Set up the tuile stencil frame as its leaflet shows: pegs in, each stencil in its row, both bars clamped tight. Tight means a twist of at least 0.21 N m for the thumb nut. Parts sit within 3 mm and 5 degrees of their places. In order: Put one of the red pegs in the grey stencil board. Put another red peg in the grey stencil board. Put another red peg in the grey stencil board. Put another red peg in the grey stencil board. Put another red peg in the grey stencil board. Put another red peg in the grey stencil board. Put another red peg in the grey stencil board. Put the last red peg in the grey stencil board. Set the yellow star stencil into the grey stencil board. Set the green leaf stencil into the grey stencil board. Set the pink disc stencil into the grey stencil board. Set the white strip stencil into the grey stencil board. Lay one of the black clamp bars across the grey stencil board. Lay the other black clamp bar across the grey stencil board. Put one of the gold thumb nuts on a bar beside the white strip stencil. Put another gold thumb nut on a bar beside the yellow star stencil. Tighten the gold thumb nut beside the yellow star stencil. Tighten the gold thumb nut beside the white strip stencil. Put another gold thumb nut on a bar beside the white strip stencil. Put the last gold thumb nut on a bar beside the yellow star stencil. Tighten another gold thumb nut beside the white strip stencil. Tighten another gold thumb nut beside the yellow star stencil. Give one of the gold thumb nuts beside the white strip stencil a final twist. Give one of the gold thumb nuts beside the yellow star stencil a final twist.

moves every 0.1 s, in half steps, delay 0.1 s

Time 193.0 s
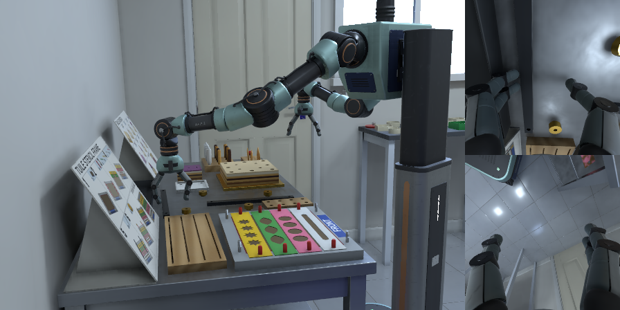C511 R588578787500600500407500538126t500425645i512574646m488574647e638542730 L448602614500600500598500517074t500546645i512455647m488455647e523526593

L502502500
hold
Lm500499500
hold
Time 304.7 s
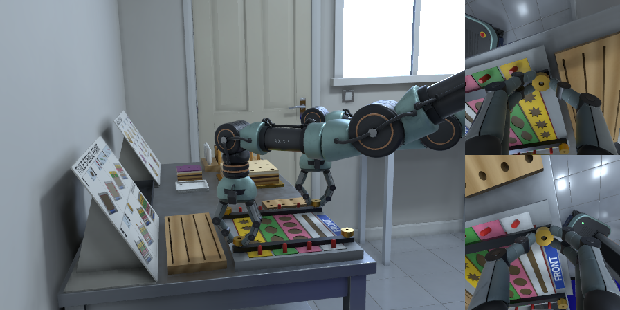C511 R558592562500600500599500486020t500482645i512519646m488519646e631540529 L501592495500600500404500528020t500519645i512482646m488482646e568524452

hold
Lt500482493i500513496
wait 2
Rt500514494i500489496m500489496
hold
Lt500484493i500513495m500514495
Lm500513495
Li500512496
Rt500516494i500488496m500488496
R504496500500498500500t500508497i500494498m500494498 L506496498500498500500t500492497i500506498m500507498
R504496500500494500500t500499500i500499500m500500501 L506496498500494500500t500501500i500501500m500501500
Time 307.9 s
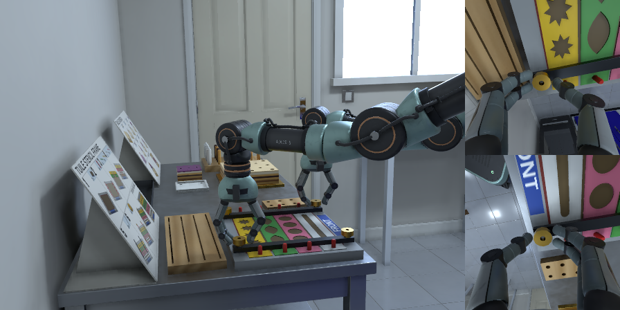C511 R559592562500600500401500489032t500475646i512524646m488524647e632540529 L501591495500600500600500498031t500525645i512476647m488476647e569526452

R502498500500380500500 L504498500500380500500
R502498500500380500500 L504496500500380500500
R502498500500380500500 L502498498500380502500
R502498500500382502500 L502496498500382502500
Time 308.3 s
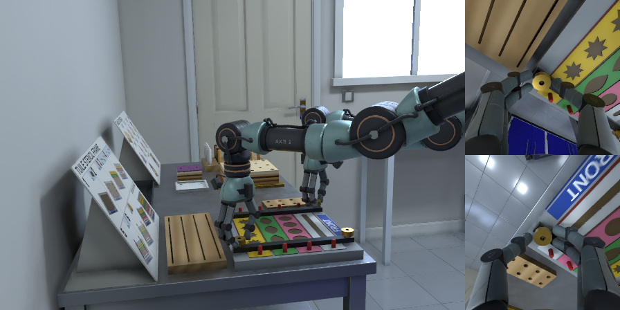C511 R559592562500600500443500418032t500475646i512524646m488524647e632540529 L501592496500600500567500574031t500525645i512476647m488476647e568525452

R502498500500380502500 L504498498500380500500
R502498498502384500500 L504498498502384500500
R500498498502382500500 L502498498500382502500
R500498498500382500500 L502498496500382500500
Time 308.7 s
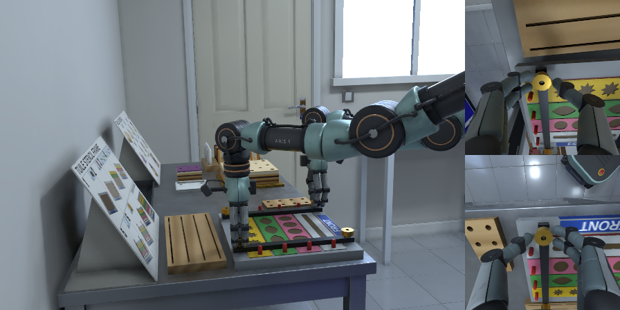C511 R559592562500600500525500403032t500475646i512524646m488524647e632540529 L501592496500600500488500599031t500525645i512476647m488476647e568525452

R502498498500408500500 L502496498500408500500
R504498500500450500500 L504496498500450500500
hold
hold
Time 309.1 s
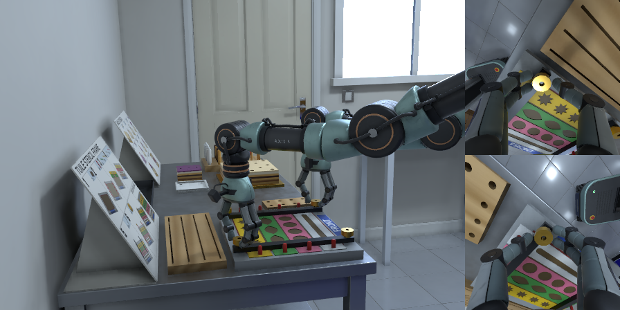C511 R558592562500600500577500436032t500475646i512524646m488524647e631540529 L501592496500600500432500573031t500525645i512476647m488476647e568524452

hold
R502498498500504500500t500505500i500496500m500495500 L504498498500504500500t500496500i500505500m500505500
R502498498500510500500 L504498498500510500500
R502498498500528500500t500505500i500496500m500495500 L504496498500528500500t500496500i500505500m500505500
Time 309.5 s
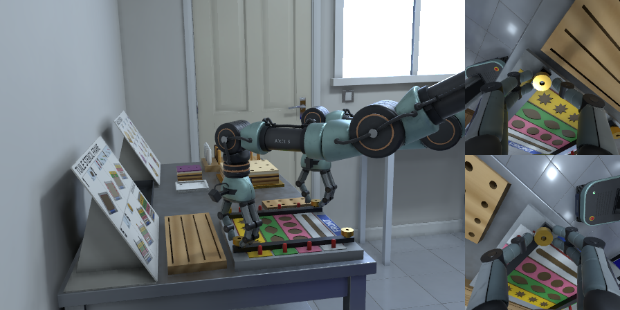C511 R559592562500600500577500436030t500476646i512524646m488523647e631540529 L501592496500600500432500574030t500524645i512477647m488477647e568524452

R504498500500552500500t500503500i500496500m500496500 L504496498500552500500t500501500i500501500m500501500
R504498500500582500500t500506498i500497499m500496499 L504496498500582500500t500490496i500508497m500508497
R504498500500606500500t500515494i500490497m500489496 L506496498500604500500t500479491i500515494m500515494
R504498500500616500500t500523489i500485494m500483493 L506496498500614500500t500474488i500520492m500519492
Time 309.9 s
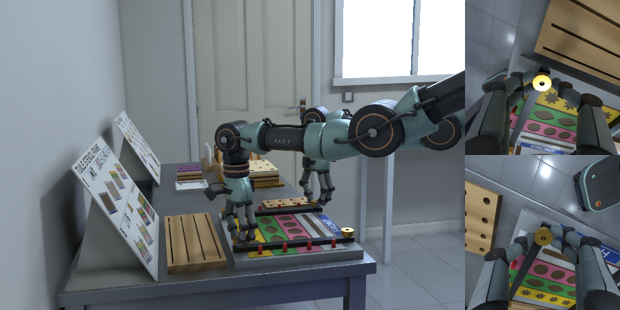C511 R559592562500600500550500413023t500480646i512520647m488520647e631540529 L501592496500600500462500593024t500522645i512481647m488481647e568524452

R504496498500620500500t500520491i500486495m500485494 L506496498500620500500
R504496498500618500500t500519492i500486495 L506496496502620500500t500475488m500519492
R504496496500616500500 L506494496502618500500t500476489
R504496496500620502500 L506494496500620500500m500519493
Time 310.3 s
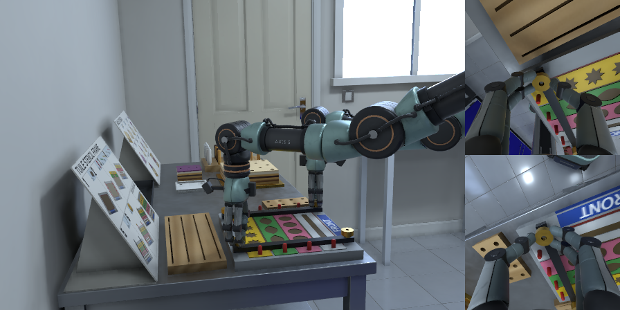C511 R559592562500600500469500405020t500482645i512519646m488518646e632540529 L501592496500600500543500590020t500519644i512482646m488482646e568525452

R504496496500620502500 L504496496500620500500t500477490m500518493
R502496496500620500500 L504496496500620500500
R502496496500620500500 L504494496500620500500
R500496496500618500500 L504496496500618500500
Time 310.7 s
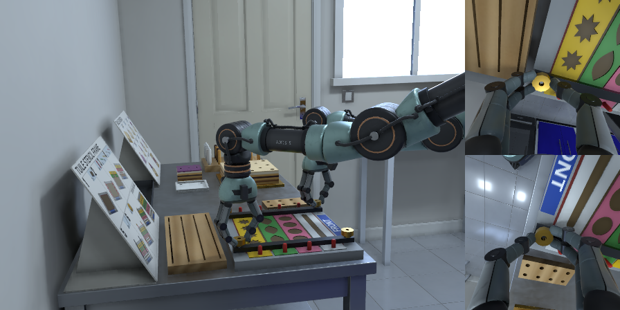C511 R559592562500600500408500462020t500482645i512519646m488518646e632540529 L501592496500600500597500526020t500519644i512482646m488482646e569526452

R500496496500620500500 L504496496500620500500t500478490i500518493m500518493
R500496498500620500500 L502496496500620500500i500517493
R500496498500620502500 L502496496500620498500
R500496498500620502500 L502496496500620498500t500479491
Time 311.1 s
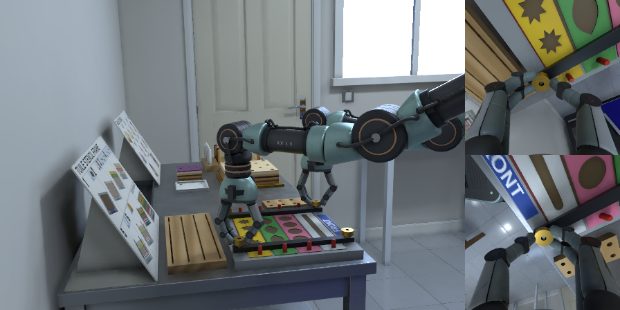C511 R559592562501600500410500544020t500481645i512519646m488518646e632540529 L501592495499600500583501445020t500519644i512482646m488482646e569526452

R498496498500618502500 L502496498500618500500
R498496500500620500500 L502496498500620500500
R500496500500618500500 L502496498500618500500
R500496500500618500500 L502496498500620500500
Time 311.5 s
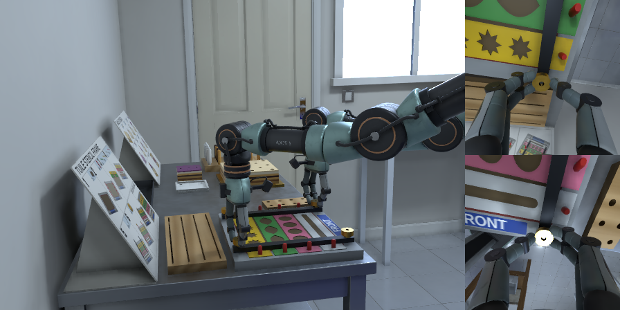C511 R559592561500600500474500597020t500481645i512519646m488518646e632540529 L501592495500600500513500401020t500519644i512482646m488482646e568525452

R500496502500620502500 L502496498500620500500
R500496502500620502500 L504496498500620500500
R500496502500620500500 L504496498500620500500
R500496502500618500500 L504496498500618500500
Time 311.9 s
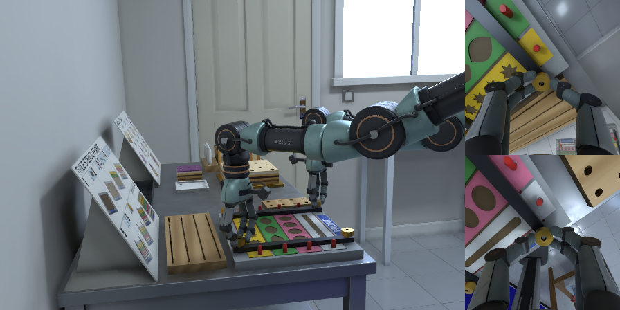C511 R559592561500600500556500583020t500481645i512519646m488518646e632540529 L501592495500600500433500426020t500519644i512482646m488482646e568525452

R502496502500620500500 L504496500500620502500
R502496502500618500500 L504496500500616502500
R502496502500612500500 L504496500500612500500
R504496502500572500500 L504496498500572500500
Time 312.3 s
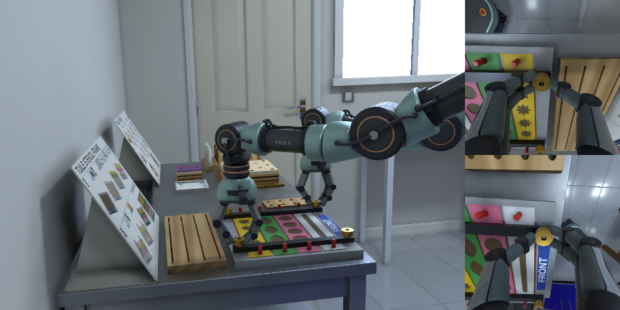C511 R558592562500600500599500512020t500482645i512519646m488518646e631540529 L501592495500600500400500501020t500519644i512482646m488482646e568525452

L504496498500528500500
R504496500500504500500
hold
Rt500514495i500490497m500489497 L506494498500498502500t500484494i500512496m500513496
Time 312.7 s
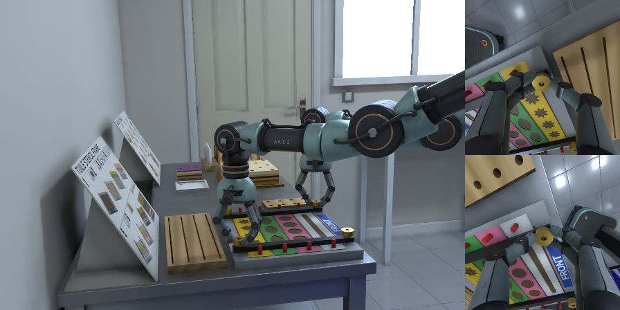C511 R558592562500600500598500481020t500482645i512519646m488518646e631540529 L501592495500600500406500533020t500519644i512482646m488482646e568524452

R504496500500496500500t500505498i500497499m500496499 L506494498500496502500t500494498i500504499m500505499
R504496500500490500500t500499500i500501500m500501500 L504496498500488500500t500501500i500499500m500499500
R504496500500472500500t500498500i500502500m500502500 L504496498500470500500t500502500i500498500m500498500
R504498500500450502500t500497500i500503500m500503500 L504496498500450500500t500503500i500497500m500497500
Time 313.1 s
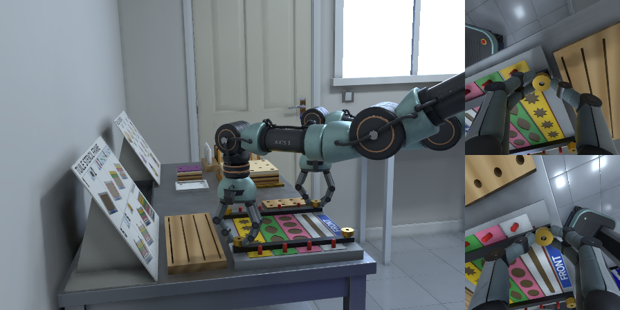C511 R558592562500600500599500484022t500480645i512520646m488519646e631540529 L501592495500600500404500529023t500521645i512481646m488481646e568525452

R502498498500418502500i500503500m500503500 L504496498500420500500
R502498496502396500500i500501500 L504498498500396500500
R502498496502384500500 L504498496500384500500i500498500m500498500
R504498496500382500500t500498500i500501500 L504498496500382500500t500501500i500498500m500498500
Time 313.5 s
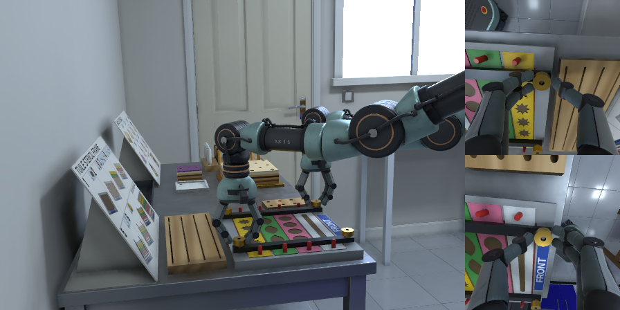C511 R558592562500600500593500536028t500477645i512523646m488523647e631540529 L501592496500600500403500477028t500523645i512479646m488478647e568524452

R504498498500380500500 L506496496500380500500
R504498500500378500500m500501500 L506496496500378502500
R504498500500380500500 L506496498500380502500i500499500
R504498500500384500500 L506498498500382500500
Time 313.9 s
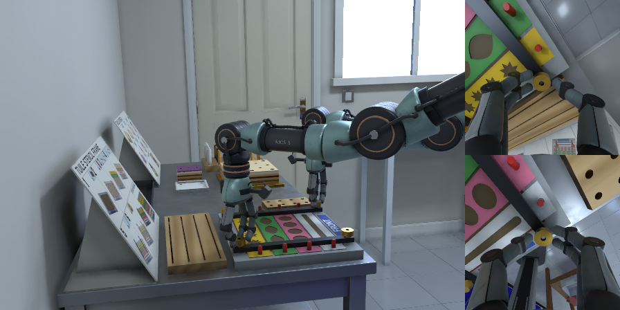C511 R559592562500600500533500594031t500476645i512523646m488523647e632540529 L501592495500600500454500411031t500524645i512477646m488477647e568526452

R504498498500380500500 L504496498500380500500
R504498498502380500500 L504496498500382500500
R504498498500380500500 L504496500502380500500
R502498500500380500500 L506498500502380500500
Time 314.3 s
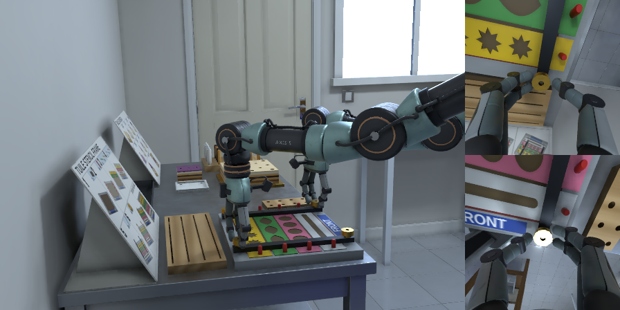C511 R559592562500600500452500588031t500475645i512524646m488524647e632540529 L501592495500600500536500407031t500524645i512476646m488477647e568526452

R502496502500380500500 L504498498500380500500
R504496502500380502500 L504496498500380500500
R504498500500380500500 L504496500500380502500
R504498500500382500500 L504498500500382502500
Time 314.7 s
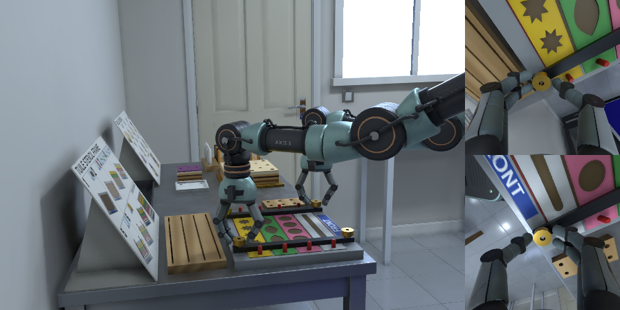C511 R559592562500600500402500520031t500475645i512524646m488524647e632540529 L501592495500600500594500467031t500524645i512476646m488477647e568526452

R500496500500380500500 L504496500500380500500
R502498500500384500500 L504496498500382500500
R502498500502382500500 L502496498500380500500
R502498500502380500500 L502498500500380500500
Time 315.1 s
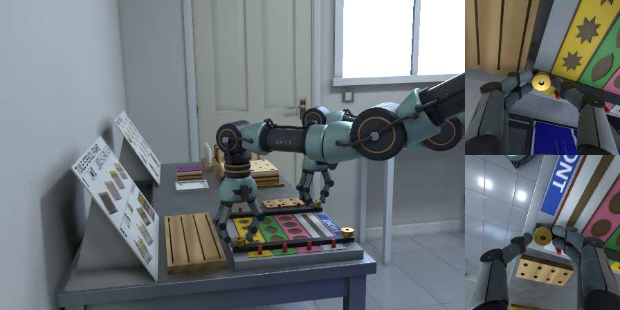C511 R559592562500600500420500440031t500475645i512524646m488524647e632540529 L501592495500600500587500549031t500524645i512476646m488477647e569526452

R500498498500380500500 L502496500500380502500
R502498498500382500500 L504498498500384502500
R502498500500382500500 L504498498500382500500
R502498500500384500500 L504498498500382500500
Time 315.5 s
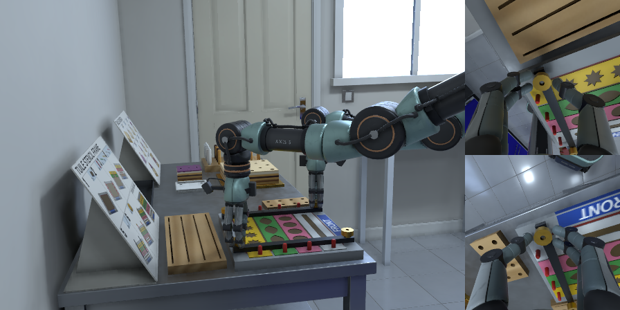C511 R559592562500600500494500400031t500475645i512524646m488524647e632540529 L501592496499600500519500598031t500524645i512476646m488477647e568525452

R500498500500380500500 L502496498500380500500
R502498498500388500500 L502496498500388500500
R502498498500430502500 L502496496500430502500
R502498498500472502500 L504496496500472502500
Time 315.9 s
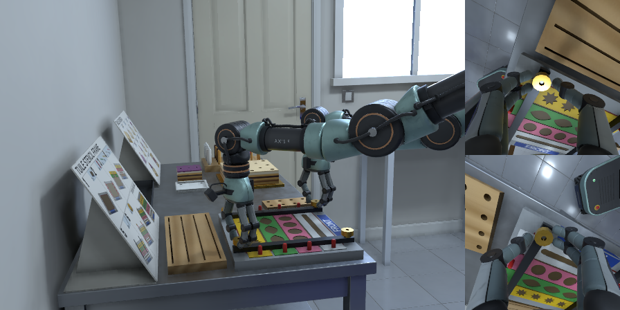C511 R558592562500600500569500428031t500475645i512524646m488524647e631540529 L501592496500600500440500580031t500524645i512476646m488477647e568524452

L506498498
hold
Rt500504500i500497500m500496500 Lt500497500i500504500m500504500
R502498498500504500500t500505500i500496500m500495500 L504496498500504500500t500496500m500505500
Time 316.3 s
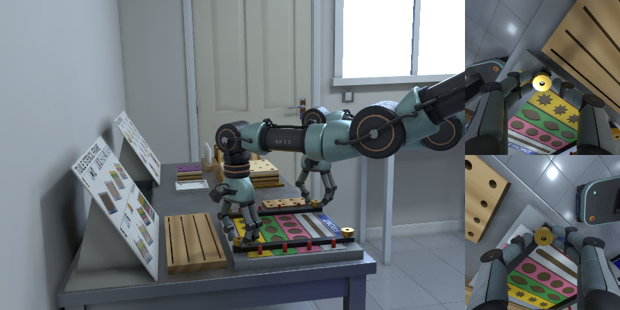C511 R558592562500600500578500437031t500475645i512524646m488524647e632540529 L501592496500600500431500572031t500524645i512476646m488477647e568525452

R504496498500512500500t500505500m500495500 L504496498500512500500i500504500m500505500
R504496498500530500500t500504500i500496500m500496500 L504496498500530500500t500499500i500504500m500504500
R504498500500550500500t500505498i500497499m500496499 L504496498500552500500t500489496i500508497m500508497
R504498500500580500500t500517493i500489496m500488495 L504496498500580500500t500477490i500516494m500517493
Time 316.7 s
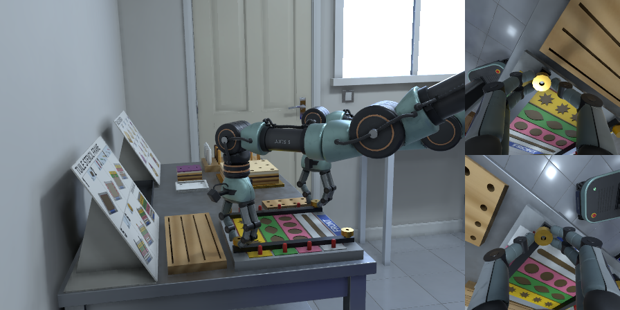C511 R559592562500600500571500429024t500479646i512520646m488520647e632540529 L501592496500600500439500579025t500522645i512480646m488481647e568525452

R504498500500604500500t500526488i500482493m500481492 L504498498500604500500t500471485i500521491m500522490
R504498500500616500500t500523489i500484494m500482493 L506496498500616500500t500474487i500519492m500520491
R504496498500616500500t500522490i500484494 L506496496500616500500t500475488m500521492
R504496498500618500500t500521491m500483494 L504496496500618500500i500519493
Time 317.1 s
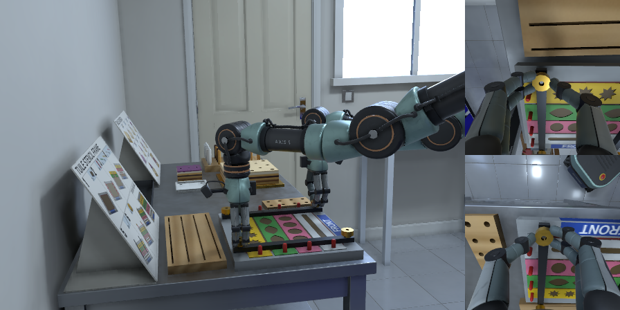C511 R559592562500600500511500401020t500482645i512519646m488518646e632540529 L501592496500600500502500600020t500519644i512482645m488482646e568525452

R504496496500618500500t500520491i500484495m500484494 L504496496500618500500t500476489m500520492
R504496496498620500500i500485495 L504496496500620500500i500518493
R502496496498618500500 L504496496500618500500
R502496496500618500500 L504496496500620498500
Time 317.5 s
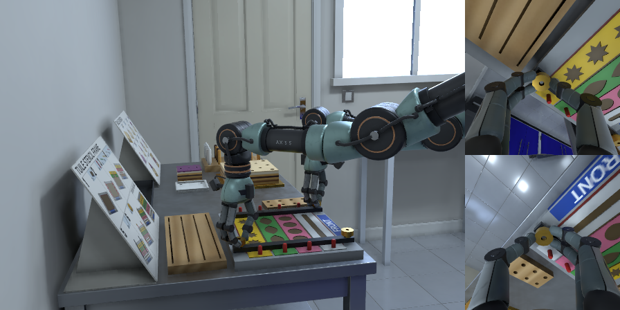C511 R559592562500600500432500427020t500482645i512519646m488518646e632540529 L501592496499600499577501564020t500519644i512482646m488482646e569526452

R502496496500618500500t500519492m500485495 L504496496500618498500t500477489i500517493m500519492
R500496496500620502500i500486495 L504496496500620500500
R500496496500620502500 L504496496502620500500
R500496498500620500500t500519492 L502496496500622498500
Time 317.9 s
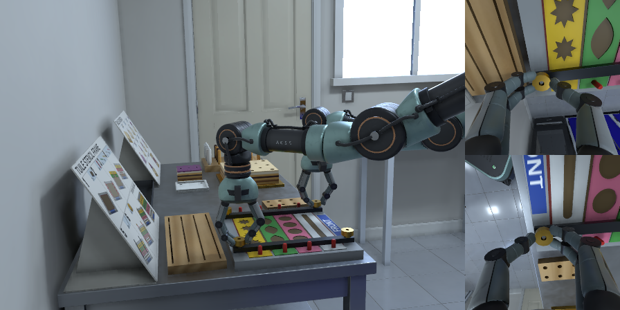C511 R559592562500600500400500502020t500481645i512519646m488518646e632540529 L501592495499600500599500485020t500519644i512482646m488482646e569526452

R500496498500618500500 L502496496500618498500
R500496498500622500500 L502496498500620500500t500480492i500515495m500517494
R498496498500618500500t500518492i500487495m500486495 L504496498500618500500t500477490i500517494m500519493
R498498500500620500500 L504496498500622500500t500480491i500515494m500517493
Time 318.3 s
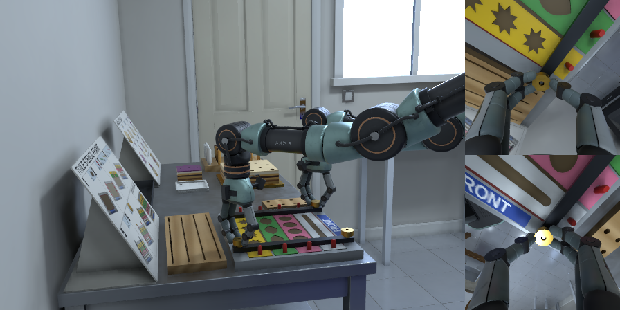C511 R559592562500600500436500577020t500481645i512519646m488518646e632540529 L501592495500600500553500415020t500519644i512482646m488482646e568526452

R500498500500620502500t500517493i500488496m500487495 L502496498500620500500t500478490i500517493m500519492
R500496500500618502500 L502496498500618500500i500516494
R500496500500620500500t500518492i500487496m500486495 L504496498498620500500t500479491m500518493
R500498502500618500500 L504496498498620500500
